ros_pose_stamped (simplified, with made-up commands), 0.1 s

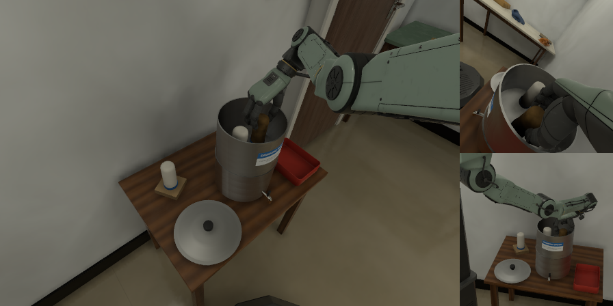R 672 -39 912, 0 0 -100, -28 96 0, 45, tips 19 24 149, 32 88 150, 8 88 150, -13 52 67. Base. Camera 101 247 1434, 64 -21 -74, -23 -97 7
pose: {position: {x: 0.6719, y: -0.0389, z: 0.9116}, orientation: {x: 0.140, y: -0.990, z: -0.001, w: 0.001}}
gripper: {position: 0.0449}
thumb: {thumb_x: 0.0189, thumb_y: 0.0239, thumb_z: 0.1486}
index: {index_x: 0.0317, index_y: 0.0880, index_z: 0.1502}
middle: {middle_x: 0.0077, middle_y: 0.0878, middle_z: 0.1501}
ring: {ring_x: -0.0133, ring_y: 0.0522, ring_z: 0.0674}
base: {forward: 0.0000, left: 0.0000, turn_left: 0.000}

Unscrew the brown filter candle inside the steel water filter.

pose: {position: {x: 0.6718, y: -0.0385, z: 0.9110}, orientation: {x: 0.030, y: -1.000, z: -0.002, w: 0.000}}
gripper: {position: 0.0556}
thumb: {thumb_x: 0.0198, thumb_y: 0.0173, thumb_z: 0.1486}
index: {index_x: 0.0311, index_y: 0.0951, index_z: 0.1502}
middle: {middle_x: 0.0077, middle_y: 0.0937, middle_z: 0.1501}
ring: {ring_x: -0.0133, ring_y: 0.0502, ring_z: 0.0719}
